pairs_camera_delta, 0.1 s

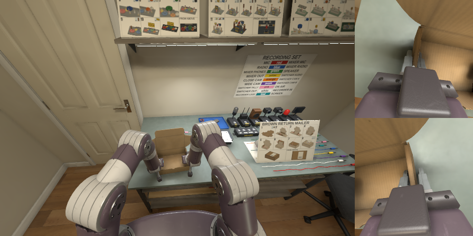R 69 290 859, -9 26 96, 99 -10 12, 26. L -144 309 830, -10 27 96, 99 -11 13, 13. Base. Head -5 40. Camera 796, 0 -77 -64

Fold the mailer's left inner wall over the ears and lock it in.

R: position x=+1 y=+5 z=+3 rotation rx=+0.7 ry=-0.1 rz=+0.0 | L: position x=-1 y=+1 z=+1 rotation rx=+0.2 ry=-0.2 rz=-0.1 grip=-12 | base forward=+0 left=+0 turn_left=+0.0
